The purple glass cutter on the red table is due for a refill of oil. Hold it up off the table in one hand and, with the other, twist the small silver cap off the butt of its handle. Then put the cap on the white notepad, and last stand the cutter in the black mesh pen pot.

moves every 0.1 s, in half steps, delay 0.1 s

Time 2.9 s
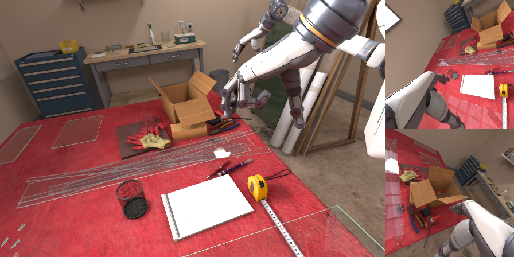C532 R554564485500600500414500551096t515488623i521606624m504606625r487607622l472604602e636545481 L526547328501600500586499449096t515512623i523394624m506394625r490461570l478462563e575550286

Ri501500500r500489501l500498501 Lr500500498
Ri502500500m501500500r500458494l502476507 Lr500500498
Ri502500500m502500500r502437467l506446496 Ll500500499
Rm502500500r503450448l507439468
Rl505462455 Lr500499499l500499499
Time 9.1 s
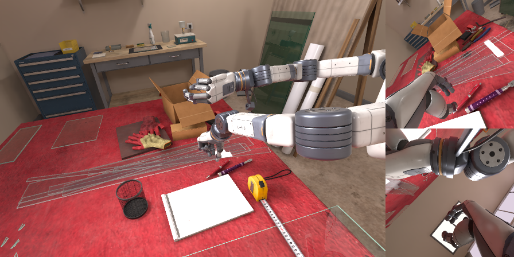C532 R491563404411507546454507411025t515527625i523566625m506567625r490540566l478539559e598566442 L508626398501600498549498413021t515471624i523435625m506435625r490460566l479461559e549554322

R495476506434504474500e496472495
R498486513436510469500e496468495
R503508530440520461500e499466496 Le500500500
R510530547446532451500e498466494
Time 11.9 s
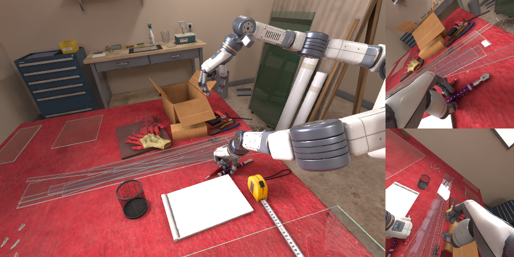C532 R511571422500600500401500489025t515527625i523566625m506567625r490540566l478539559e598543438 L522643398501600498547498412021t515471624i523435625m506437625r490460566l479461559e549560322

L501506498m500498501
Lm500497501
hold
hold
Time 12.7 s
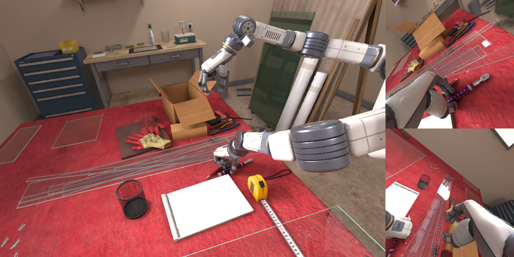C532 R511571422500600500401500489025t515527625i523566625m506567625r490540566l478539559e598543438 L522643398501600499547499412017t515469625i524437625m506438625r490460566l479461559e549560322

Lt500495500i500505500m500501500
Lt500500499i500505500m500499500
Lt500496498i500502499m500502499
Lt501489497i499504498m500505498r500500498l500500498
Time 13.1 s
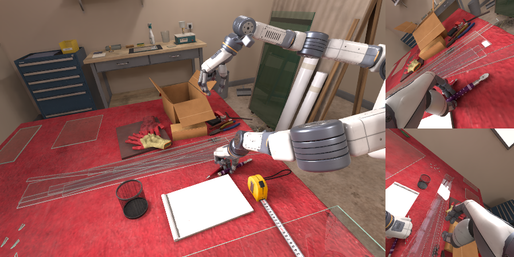C532 R511571422500600500401500489025t515527625i523566625m506567625r490540566l478539559e598543438 L522643398501600499547499412013t515468625i524441626m506440625r490460566l479461559e549560322

Lt502482494i499506497m500507497r500500497
Lt502482494i498507497m499507497l501500497
Lr500500497
Li498508497r500500497l501499498
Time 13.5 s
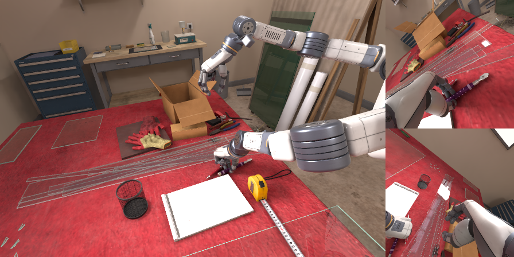C532 R511571422500600500401500489025t515527625i523566625m506567625r490540566l478539559e598543438 L523643398501600499547499412010t515466624i523441625m506441624r490460563l479461557e549560322

Lr500500497l500500498
Lr500500497l500500498
L499500498
L499490498r500499497l500499498
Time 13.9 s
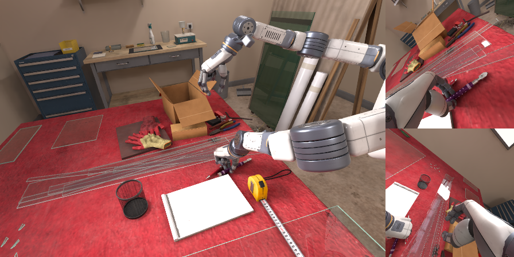C532 R511571422500600500401500489025t515527625i523566625m506567625r490540566l478539559e598543438 L523643398501600499547498412010t515466624i523441625m506441624r490460560l479461554e549560322

L499474498
L500458500e503474491
R502498499500504500500 L502446499503504503500t501484495r500499499l500499498e507472481
R502498501499514502500e508494519 L504434501510514512500e515474466
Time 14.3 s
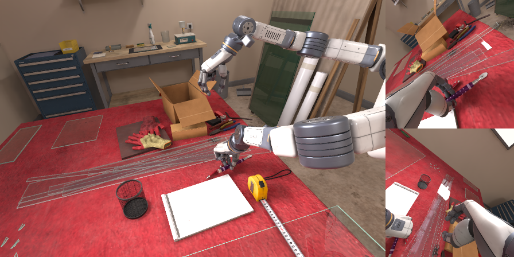C532 R511571422500600500401500489025t515527625i523566625m506567625r490540566l478539559e598543438 L523638398501600498547498412010t515466624i523441625m506441624r490459557l479460553e550557320

R506494498497522505500 L508430500515524521500
R508492498495524506500e514484527 L511434501518526524500r499499499
R510496497495524506500e511482522 L512446498515526523500
R511494497495524506500 L510450499514526525500
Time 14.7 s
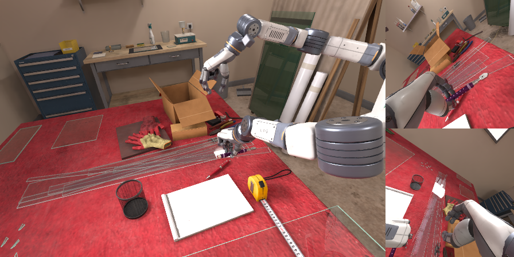C532 R512570422496600498400496505025t515527625i523566625m506567625r490540566l478539559e600541443 L524622399486598511531514406010t515466624i523441625m506441624r490458556l478459551e553553312

R511494495495524504500 L511452501514524525500
R511494497495524504500 L511454501512524526500
R513494494495524504500 L511456501510524526500
R515494494495524504500 L511460501510524528500
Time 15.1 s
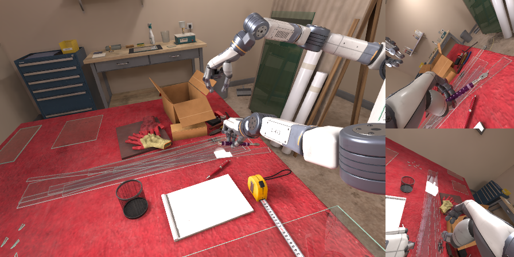C532 R515569421492600495403493523025t515527625i523566625m506567625r490540566l478539559e602539446 L525612399471593524508527404010t515466624i523441625m506441624r490458556l478459551e558552304

R515494494495524504500 L510462499510522528500
R515494494495524504500 L510464499509522529500e517506478
R517494493495524504500 L509466502507522531500e514512483
R517494493495524504500 L509470502505520532500e513514481
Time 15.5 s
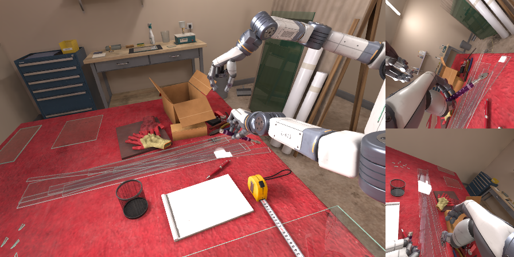C532 R518568419488599493409492541025t515527625i523566625m506567625r490540566l478539559e603537448 L527603400456582537485534407010t515466624i523441625m506441624r490458556l478459551e561553299

R517494493494524502500 L511472501505520532500e514508483
R519496492494522502500 L511474501506520534500e514502485
R518496490492522502500 L509474502504518534500
R519494492492524502500 L509476502502516535500
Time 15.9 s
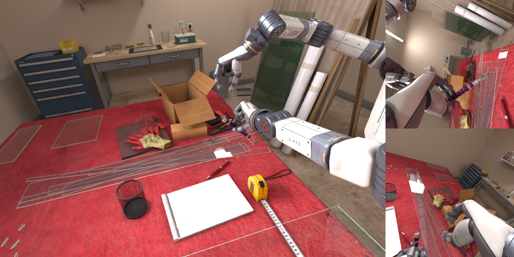C532 R522566417484598491418492557025t515527625i523566625m506567625r490540566l478539559e604535447 L529596400444568548463531412010t515466624i523441625m506441624r490458556l478459551e564555295

R520496490492524502500e505486496 L509480502502516535500
R520496490492522502500 L509484502502514535500
R522496489494522502500 L509484502503514537500
R522498489492524502500 L509486503501514537500t500484494r500499499
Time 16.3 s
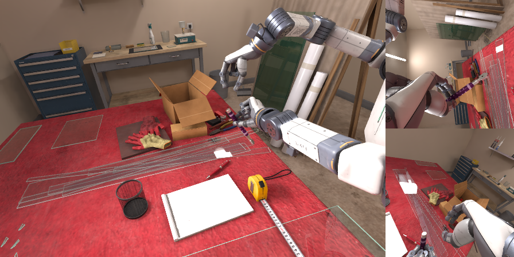C532 R526565415480597489430494571025t515527625i523566625m506567625r490540566l478539559e604533447 L530591401434550555447521418010t515466624i523441625m506441624r490458556l478459551e567556293

R522496489492524502500 L507488502501512537500
R522496489492522502500 L509490502501510537500
R524496489492522502500e506480492 L509492502501510537500
R524498489492522500500e509474489 L507494502501508537500
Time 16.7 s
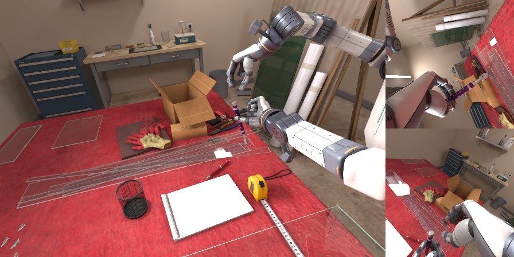C532 R530565413476596487444497583025t515527625i523566625m506567625r490540566l478539559e604531446 L532588402427530561437504423010t514466624i523441625m506441624r490457556l478459551e568558291

R524498489490524501500e506486492 L507496504499506538500e499490502
R524498489490524501500e502490493 L507496504499504538500
R524498489490522501500e509480489 L507498504499502538500
R526496488492522500500e509480489 L509502502499500538500
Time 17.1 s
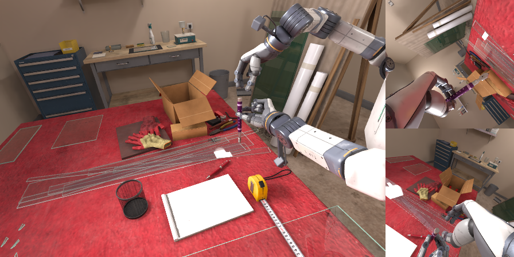C532 R536564410473595484459503591025t515527625i523566625m506567625r490540566l478539559e606527444 L533586402424509564435486425010t514466624i523441625m506441625r490457556l478459551e568557291

R524496489492522500500e506484492 L507500502499500538500
R521500492492518500500e504488493 L505502503498500534500
R515500494494512500500e507488494 L505502503499500523500
R507498496e503494497 L502500501499500511500
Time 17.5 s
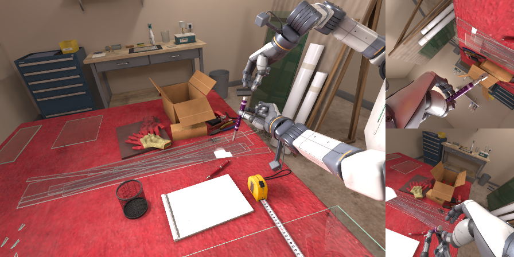C532 R540563408469594483473509596025t515527625i523566625m506567625r490540566l478539559e607523442 L535586403424489564441469426010t514466624i523441625m506441625r490457556l478459551e567557292

R502498499500502500500
R500500500 L500500500
hold
R496508499
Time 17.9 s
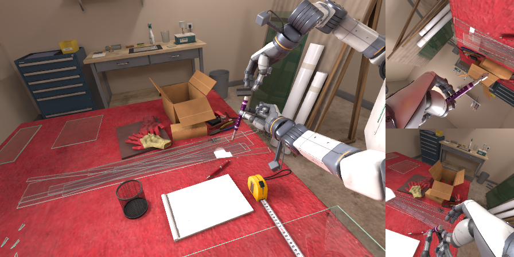C532 R541563408469594483475509596025t515527625i523566625m506567625r490540566l478539559e608523441 L535586403425488565442467426010t514466624i523441625m506441625r490457556l478459551e567557292

R487522498499500498500
R482532497
R486532496501500498500
R491526497
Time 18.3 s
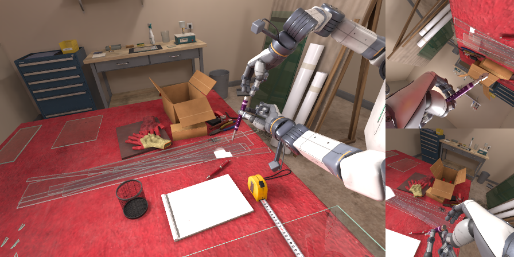C532 R538568407470594483475510596025t515527625i523566625m506567625r490540566l478539559e606525440 L535586403425488565442467426010t514466624i523441625m506441625r490457556l478459551e567557292

R493522496
R495516497
hold
hold
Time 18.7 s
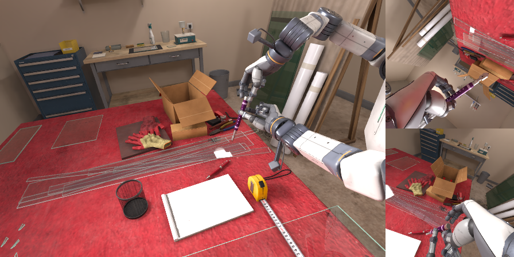C532 R537572407471594483475509597025t515527625i523566625m506567625r490540566l478539559e604527439 L535586403425488565442467426010t514466624i523441625m506441625r490457556l478459551e567557292

R500500500
hold
Rt500506499i500497500m500496500
Rt500506499
Rt500505500i500496500m500495500
Rt500503500i500496500m500495500
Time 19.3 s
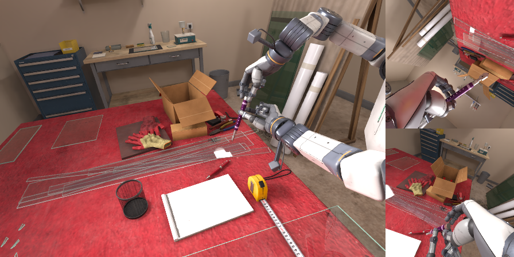C532 R537572407471594483475509596017t515532624i523564625m506564625r490540566l478539559e604528439 L535586403425488565442467426010t514466624i523441625m506441625r490457556l478459551e567557292

Rt500503500m500495500
Rt500504500i500496500m500495500
Ri500496500m500495500
Rt500499500i500496500m500495500
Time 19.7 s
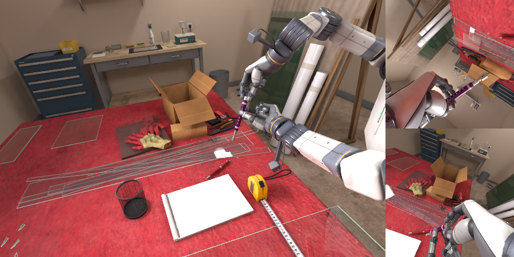C532 R537572407471594483475509596009t515534624i523559625m506558625r490540566l478539559e604528439 L535586403425488565442467426010t514466624i523441625m506441625r490457556l478459551e567557292

Rt500501500i500501500m500499500
Rt501509497i500499499m500498498
Rt501516495i499495498m500496497r500500497l501501498
Rt501513496i499495498
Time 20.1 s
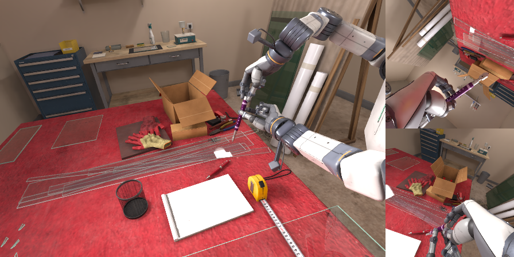C532 R537572407471594483475509596007t516536624i524559625m506557625r490540566l478539559e604528439 L535586403425488565442467426010t514466624i523441625m506441625r490457556l478459551e567557292

Ri499494498m500494497r500500497l501501497
Rr500500497
Rr500500497l500500498
Rr500500497l500500498
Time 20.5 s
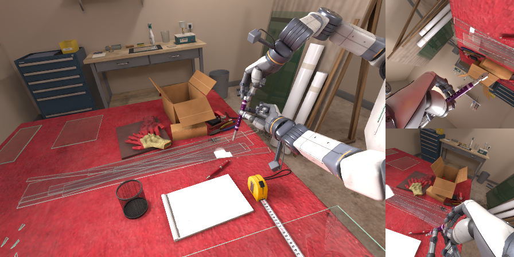C532 R537572407471594483475509596006t516536624i524558625m506557625r490540562l479540556e604528439 L535586403425488565442467426010t514466624i523441625m506441625r490457556l478459551e567557292

Rt500512496r500500497l500500498
Rm499493497l500501498 Lt500491498i500505499m500504499
Rr500501498l500501498 Lt500499500i500501500m500501500
Rt501513496l500501498 Lt500502500i500498500m500498500
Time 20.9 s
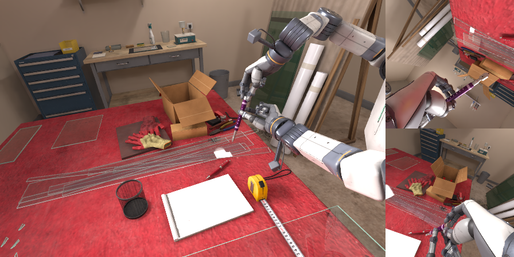C532 R537572407471594483475509596006t516537624i524558625m506557625r490540558l479541553e604528439 L535586403425488565442467426011t514466624i523441625m506440625r490457556l478459551e567557292

Ri499493498m500493497r499501498
Rr499501499l500501499
Ri498493498
Rr500502499 L500500500502500499500
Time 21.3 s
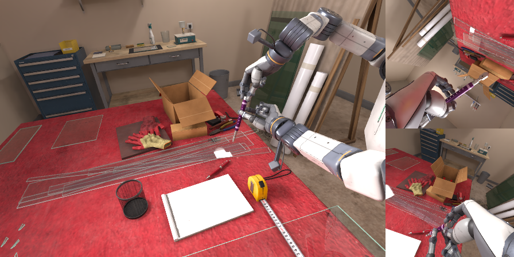C532 R537572407471594483475509596005t516537624i524558625m506557625r490541557l478542551e604528439 L535586403425488565442467426014t514468624i523439625m506439625r490457556l478459551e567557292

L499500502503500495500
L499500504502500493500
hold
hold
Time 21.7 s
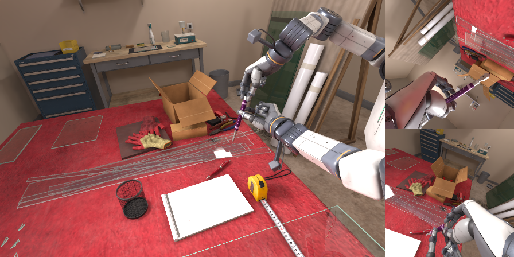C532 R537572407471594483475509596005t516537624i524558625m506557625r490543556l478542551e604528439 L535586403424489564441470425015t514468624i523439625m506439625r490457556l478459551e566557293

hold
Rt500514495i499492497 Lt501495500i501504500m501504500r500503510l501502509
Rm500492496
Lt501500500i500504500m500502500
Rt501515494 Lt501494498i499502499m500502499
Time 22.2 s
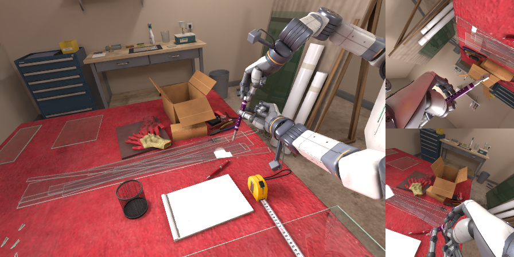C532 R537573407471594483475509596005t515537624i524558625m506557625r490543556l478542551e604528439 L535586403424489564441470425013t514467624i524440625m506440625r490460561l479460555e566557293

Lt502487496i499504498m499504498r500499498l500500498
Lt502480493i499506497m500507496r500500497
L500500500501500502500t502482494r500500497l501500497
L499502498497500505500i498508498r500500497l501499497
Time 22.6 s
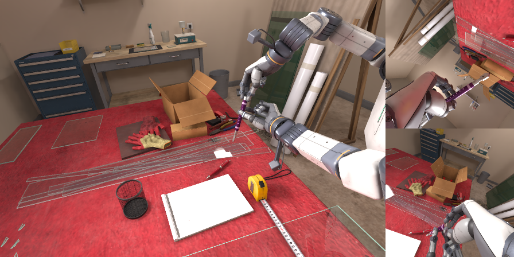C532 R537573407471594484475509596005t515537624i524558625m506557625r490543556l478542551e604528439 L535586403424489564441470425010t515466624i524441625m506440625r490460564l479461558e566557293

R500500500505480503500 L498502499497500505500m499508497r500500497
R500500500517442509500 L500502500499500502500r500500497l500500498
R499498502525416515500e535494569 L501500502i499508497r500499497l500500498
R501498502528404517500
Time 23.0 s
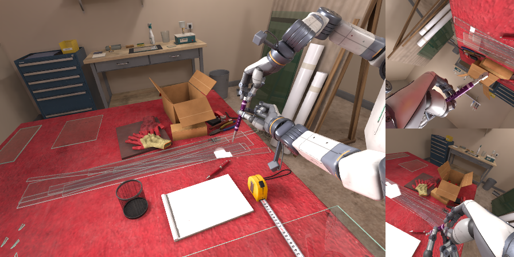C532 R537573407471594483456503590005t515537624i524558625m506556625r490543556l478542551e606527444 L534586403424488564442468425010t515466624i523441626m506441625r490460560l479460555e566557293

R501498502530402516500t500514495i497490496m500494497 Lr500499498l500499498
R501498502530404516500t500511497i497490497m500497499e543520575
R500498500528406517500t500513496i497489496
R500500500525412515500e539522553 Lr500499499l500499499
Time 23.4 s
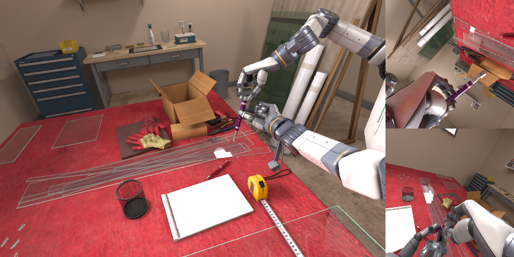C532 R537573407472595484409479536003t516538624i524559625m506553623r490543556l478542551e615530461 L535586403425488564442468425010t515466624i524441625m506441625r490459558l478459552e566557293

R500500500525418513500t500512496i498490496m501500500e532512536
R500500500520430513500t500514495i498489496m500499500 Le501504498
R500500500518438511500 Lt500484495m500507497r499499499l500500499
R500498500518444511500t500516494i498488495m500498499
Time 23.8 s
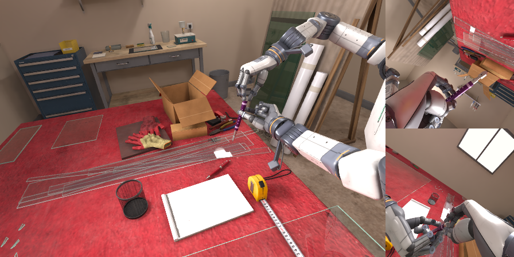C532 R537573407472595484409468474004t516537624i524559625m506553624r490543556l478542551e621534469 L535586403425488564442468426010t515466624i524441625m506441625r490458557l478458552e566557293

R498498499518444511500e492530507
R498498499517444509500
R499500498517442509500
R502500499518438511500
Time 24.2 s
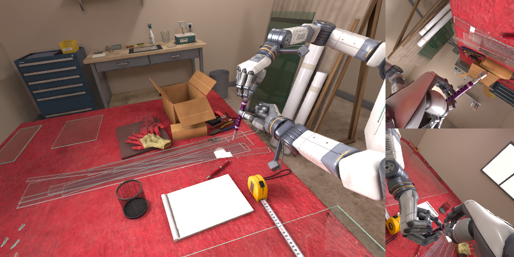C532 R536572407471594484430468436003t516537624i524559625m506553624r490543556l478542551e620541471 L535586403425487564442468425010t515466624i524441625m506441625r489458556l478458551e566557293

R500498500522428512500
R499498498525420515500
R499498498525416515500e446500437
R500498500527414515500
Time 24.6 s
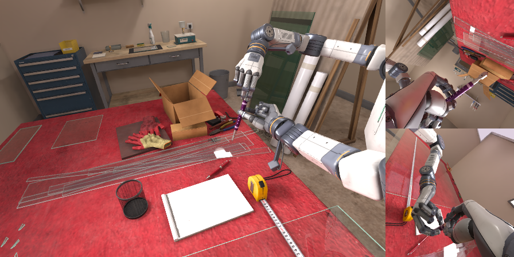C532 R536572407471594484476477406003t516537624i524559625m506553624r490543556l478542551e611550465 L535586403425487564442468425010t515466624i524441625m506441625r489458556l478458551e566557293

R500498500523428514500
R500500500516452510500
R501500502510470505500t500516494i498488496m500499500
R500498500509474503500e488476453 L500500500
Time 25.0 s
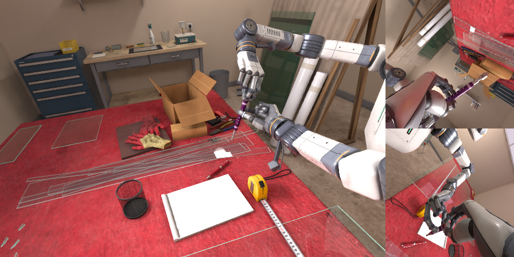C532 R536573407471594483528492404003t515537624i524559625m506553624r490543556l478542551e601547449 L535586403425487564442468425010t515466624i524441625m506441625r489458556l478458551e566557293

R500498500509476503500
R498498501510476505500
R498500501508476506500
R500500500507480504500e487488414
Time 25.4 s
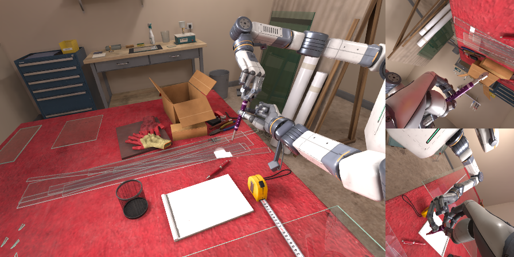C532 R536572407471594484546499411003t514538624i525558625m506554624r490543556l478542551e598543439 L535586403425487564442468425010t515466624i524441625m506441625r489458556l478458551e567558293

R502500501504490501500e492492431
hold
R501500502t503515494i496488495
R501500502500500500500
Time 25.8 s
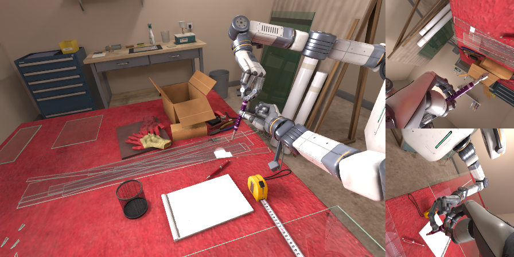C532 R536572407470594484554502416003t514538624i525558625m506554624r490543556l478542551e596541426 L535586403425487564442468426010t515466624i524441625m507441625r489458556l478458551e567558293

hold
Rt502513496i498490496
Rt500505499i500496499m500499500
Rt500499500i500501500m500501500
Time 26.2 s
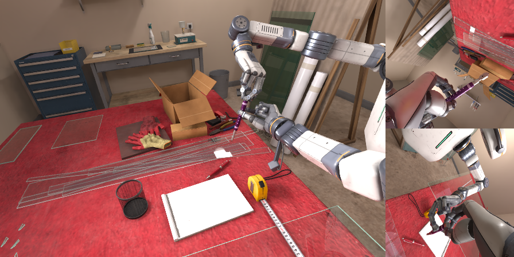C532 R536572407470594484554502416004t515537624i523559625m506554624r490543556l478542551e596541426 L535586403425488564442468426010t515466624i524441625m507441625r489458556l478458551e567558293

Rt500498500i500503500m500503500
Rt500496500i500505500m500506500
Rt500493500i500507500m500511501r500500503l500500502
Ri500504500m500510501r500499504l501498505
